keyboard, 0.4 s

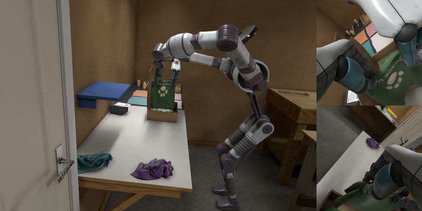R 140 350 1612, -11 99 1, -7 0 -100, 2, tips 21 41 154, 32 63 155, 6 64 155. L 21 349 1617, -11 99 1, -6 0 -100, 2, tips 22 -41 154, 33 -63 155, 6 -65 155. Base. Camera 1509, 2 32 95, 100 -7 0

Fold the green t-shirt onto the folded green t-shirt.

R> d1 f24 w1 x2 L> f24 w1 x2
